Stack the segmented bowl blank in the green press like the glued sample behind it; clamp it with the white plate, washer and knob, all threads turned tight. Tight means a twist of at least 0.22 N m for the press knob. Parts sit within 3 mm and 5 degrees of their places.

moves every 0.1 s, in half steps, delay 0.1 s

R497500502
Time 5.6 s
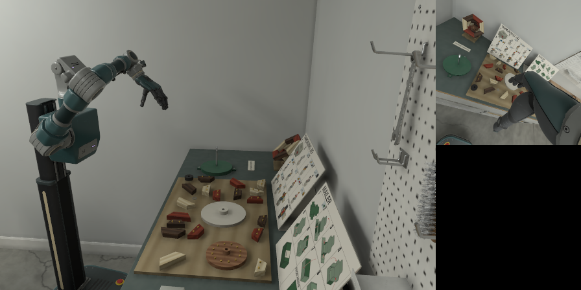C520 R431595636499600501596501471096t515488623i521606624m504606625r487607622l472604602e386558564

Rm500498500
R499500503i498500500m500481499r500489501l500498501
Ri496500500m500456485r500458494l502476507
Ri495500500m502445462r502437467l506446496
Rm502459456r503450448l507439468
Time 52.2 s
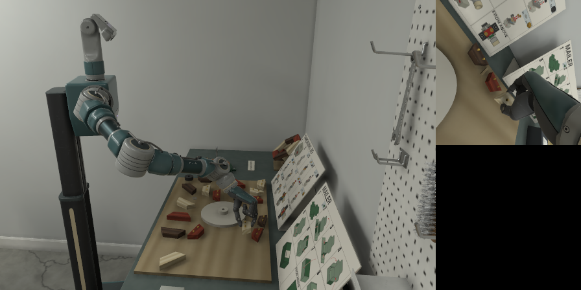C520 R527676526500592462600499499013t515527624i515567625m507545563r490542556l478541551e439600498

R470498603501480502500e516510518
R470498603501480502500e518512522
R469496602500480500500e520512525
R470496603500478500500e522514528
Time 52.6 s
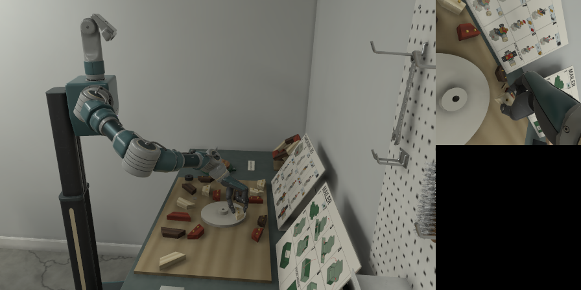C520 R521676548506593463599500514013t515527624i515567625m507545563r490542556l478541551e443602502

R470496603500478500500e524514532
R469496602500480500500e524516535
R469496602500480500500e526514538
R468498604500478500500e526514542
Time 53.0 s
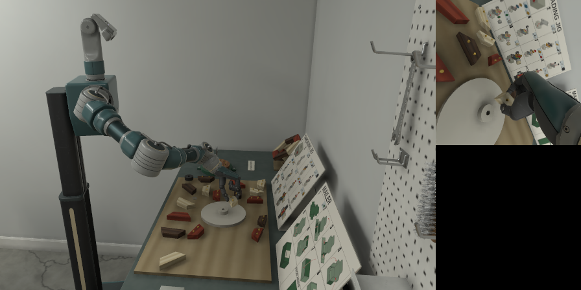C520 R515675571511593464596500530013t515527624i515567625m507545563r490542556l478541551e449605509

R470496603502478499500e527514547
R469496602500478500500
R469496602500478500500
R470498603500480500500
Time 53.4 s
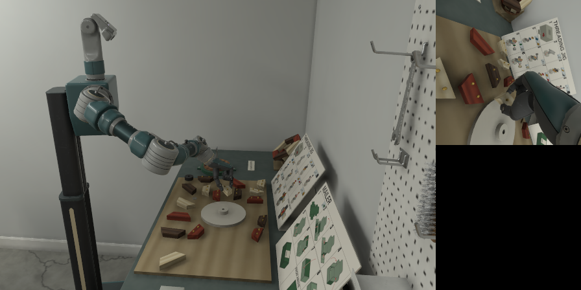C520 R510675593517593467589500545013t515528624i515567625m507545563r490542556l478541551e455609519

R471498601500480500500e525510560
R469496602500478500500e526506564
R469496602502480499500e521508567
R470496603502480499500
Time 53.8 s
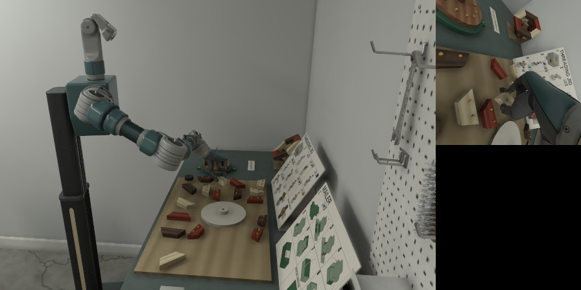C520 R504674615522593470581500559013t515528624i515567625m507545563r490542556l478541551e460611533

R470498603500480500500
R469498602500482500500
R471496601500482500500e511504578
R471496601500482500500e507500580
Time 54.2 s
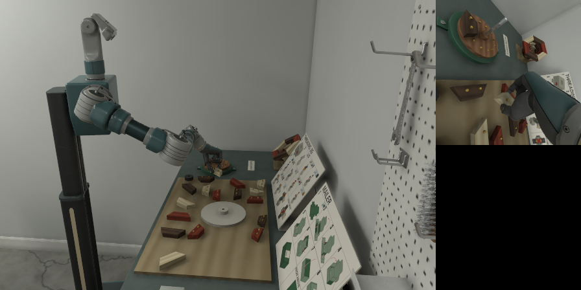C520 R498674638526593473572500569013t515528624i515567625m507545563r490542556l478541551e463614550

R469496602502484499500t500515496i503484495m500501499r500501499e501502582
R468498600502486499500e495502583
R471500598500488500500
R478502589500490500500e482514577
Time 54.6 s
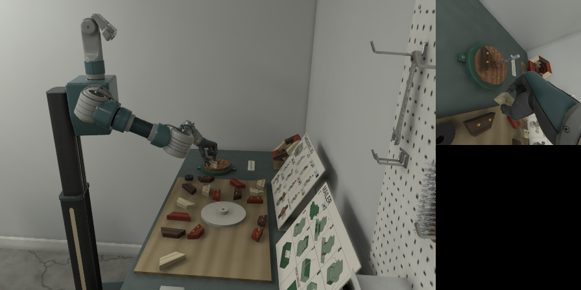C520 R493674660529593477563499577014t514527624i516567625m507545562r490543556l478541551e464614568

R483506574502492499500e474526561
R489510554502492499500e476522545
R493514537500494500500
R497512521500496500500
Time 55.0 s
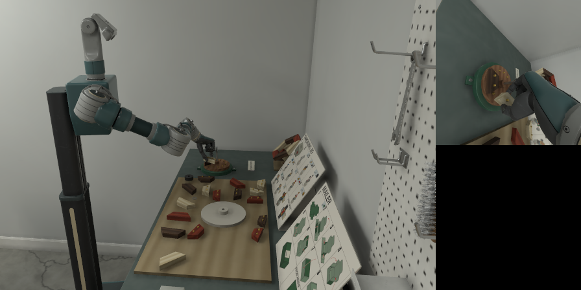C520 R490675675530593479558500581014t514527624i516567625m507545562r490543556l478541551e460618582

hold
hold
R499498498502500499500
hold
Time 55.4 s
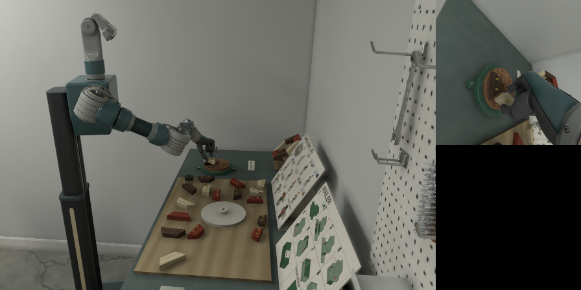C520 R490677677531593479557500582014t514527624i516567625m507545562r490543556l478541551e458619584

hold
Rt503515496
hold
R498500497
hold
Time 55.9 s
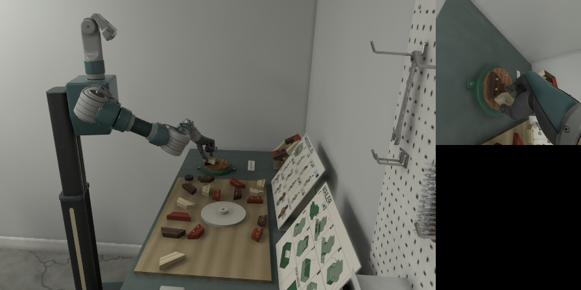C520 R490677677531593479557499582014t515527624i516566625m507545562r490543556l478541551e458619584

R499500498
hold
hold
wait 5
R499504503496500498500
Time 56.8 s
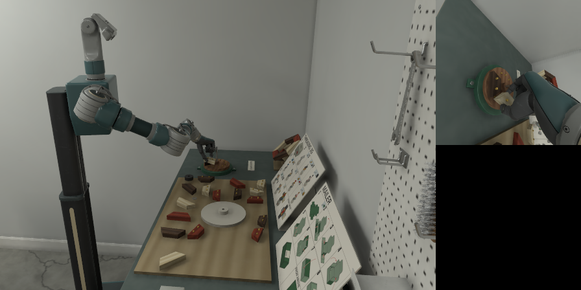C520 R490677676531593479557499582014t516527624i516566625m507545562r490543556l478541551e458619584

R500508504493500497500
R499512503
R498512504497500499500
R499512503
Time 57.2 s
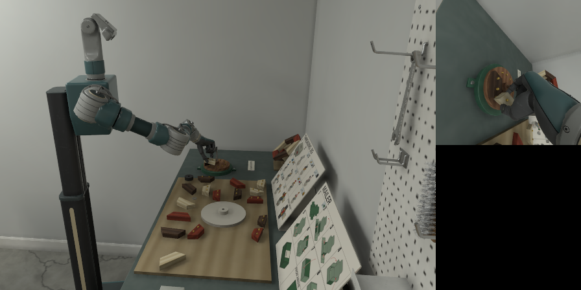C520 R491678677532592477557501582014t516527624i516566625m507545562r490543556l478541551e458619586

R499512503
R500510500
R498506501
R497506499
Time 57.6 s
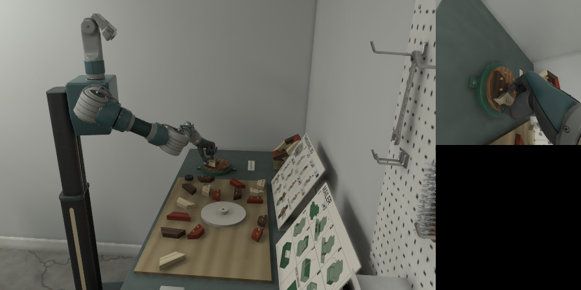C520 R491681677532592476558501582014t516527624i516566625m507545562r490543556l478541551e457620587

R497506499e494512499
R497508499e490518499
R497508499e488518500
R497508499
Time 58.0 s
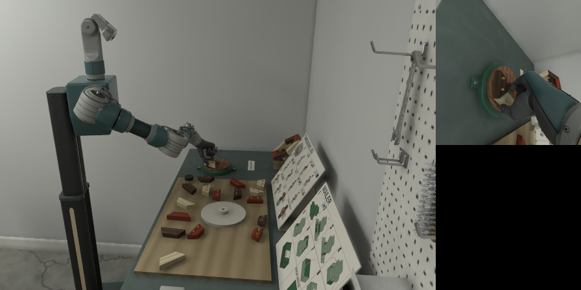C520 R491683677532592476557501582014t515527624i516566625m507545562r490543556l478541551e456622587

R500506500
hold
hold
Rt500512497i501489497
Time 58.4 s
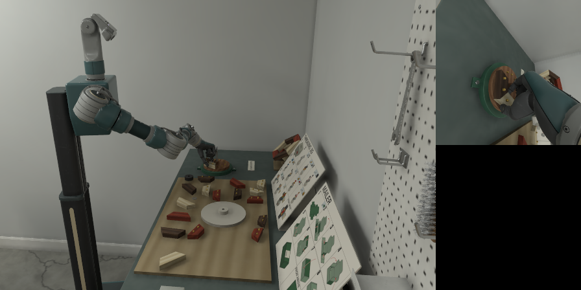C520 R491684677532592476557501582015t515526624i515567625m507545562r490543556l478541551e454623587

Rt500504499i500496499
Rt500499500i500501500
R499500498t500499500
Rt500498500i500502500
Rt500498500i500502500
Rt500494500i500506500m500499502r500499501l500499501
Rt500494500i500506500m500498506r500497503l501498503
Rm500498507r500498506l501498505
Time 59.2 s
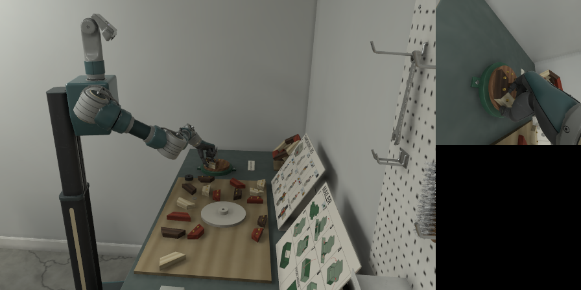C520 R491684677532592476557501582022t515521624i515572625m507545564r490542556l478541552e454623587

Rm499499507r500499504
R497496499m499500506r500500503
R492484498501502502500r500501504l500500502
R490470495502504503500r500500504
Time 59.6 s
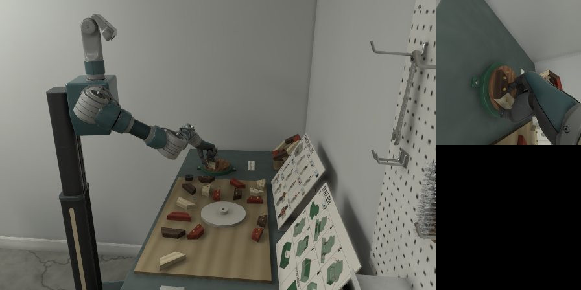C520 R491683677532592476558502582026t515518624i515575625m506543572r490540562l479539556e455623587

R495456477505510504500l500500502
R508452455506516506500m500500501r500500502l500500502
R523460431508520509500
R536474414510524513500e518498423
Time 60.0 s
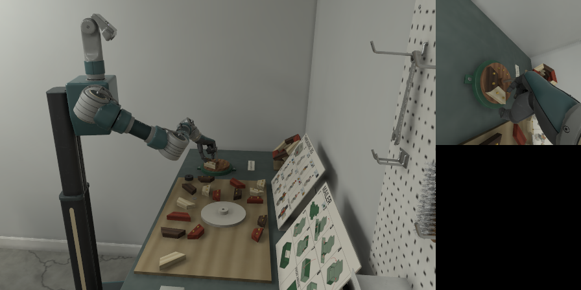C520 R491674671526594477564501576026t515518624i515575625m506543574r490540566l478539559e457622582

R543486405512526511500e514500416
R544494404512526511500e507502416
R544500404511524510500e500504417
R544502404511524510500e496502418
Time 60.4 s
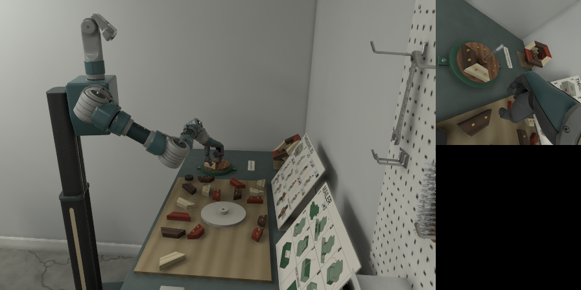C520 R500672650514597482578500563026t515518624i515575625m506543574r490540566l478539559e460622564

R543502405514526510500e491502421
R543502405515526509500e486502424
R543504405515528509500e482502426
R544504404516530507500e480500430
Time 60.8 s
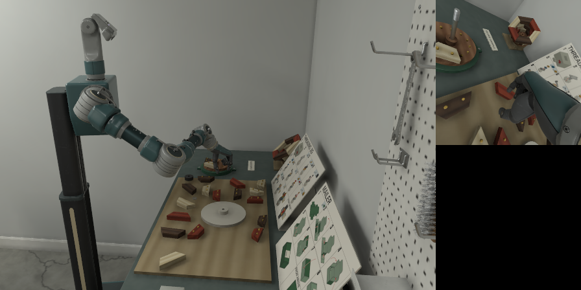C520 R509673629504600491589501546026t515518624i515575625m506543574r490540566l478539559e458623546

R543504405518530506500e477500432
R541504404518530506500e474498436
R541504404518530506500e475496440
R541504404517528504500e474494443
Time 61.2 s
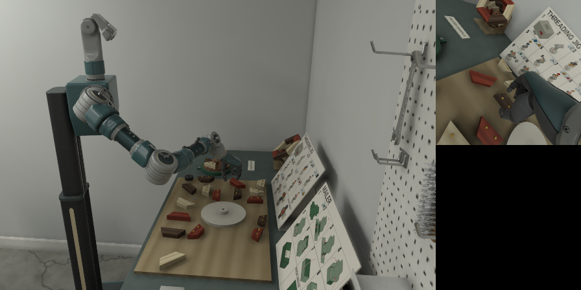C520 R518674608499600504597500525026t515518624i515575625m506543574r490540566l478539559e452623530

R541504404518528503500
R541506404518528503500
R540506405517528501500
R540504405516528499500
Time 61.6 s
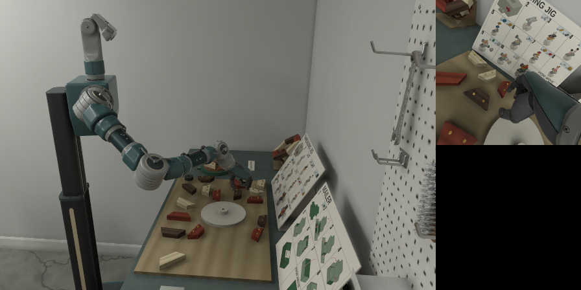C520 R528675587498598518600501504026t515518624i515575625m506543574r490540566l478539559e446622519

R540504405515526498500e479490466
R538506406515524498500e484488470
R539506407514522496500
R539508407512520497500
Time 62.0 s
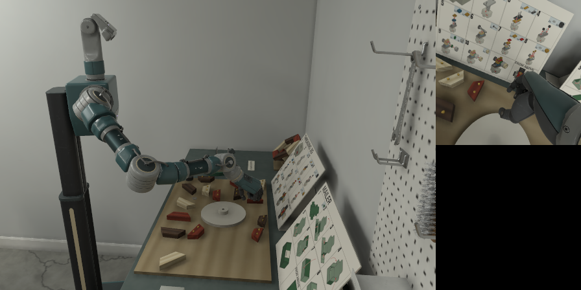C520 R537676566504595530599500485026t515518624i515575625m506543574r490540566l478539559e441620511

R534516418508516497500
R527524434506512499500
R515528460506508499500
R506524482503506498500
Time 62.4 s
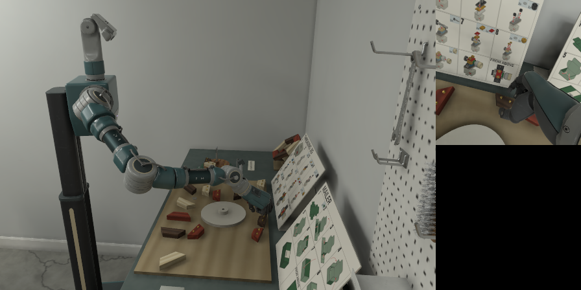C520 R544680549509593535597501474026t515518624i515575625m506543574r490540566l478539559e440620509

R500514496
hold
hold
R498498504
hold
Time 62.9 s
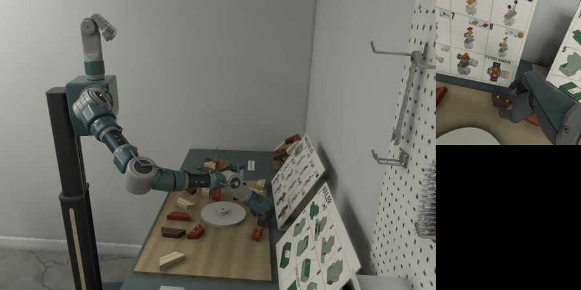C520 R545683548510593536596500472026t515518624i515575625m506543574r490540566l478539559e439621510

R498498504
R497498507
hold
hold
hold
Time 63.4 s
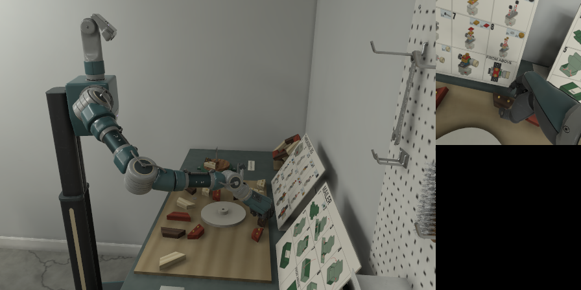C520 R545683549510593536596500472026t515518624i515575625m506543574r490540566l478539559e440621510

R497510502t500505500i500496500
R495522503500502500500
R495526503t500505500i500496500
R497520502t500504500i500496500
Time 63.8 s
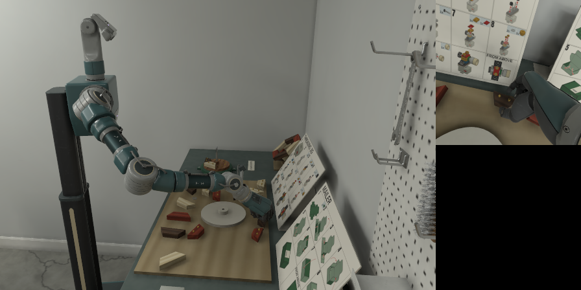C520 R545686549510593536596500472022t515521624i515573625m506543574r490540566l478539559e440622511

R498510501t500504500i500496500
R498504501t500504500i500496500
R497500502t500504500i500496500
Rt500501500i499500500
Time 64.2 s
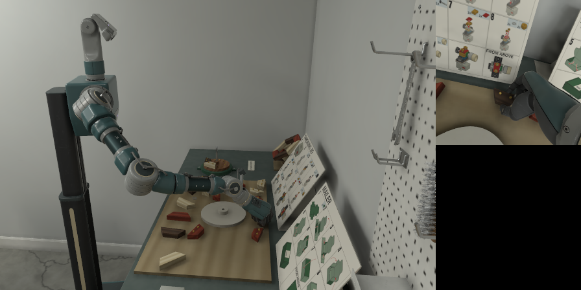C520 R545689549511593536596500471016t515526625i515569625m506543574r490540566l478539559e440624512

Rt500506499i500494499m500500499r500500499
Rt501512497i502488497m500500497r500500497l501501498
Rt501515496i502484496
Rm500500497r500500497l501501497
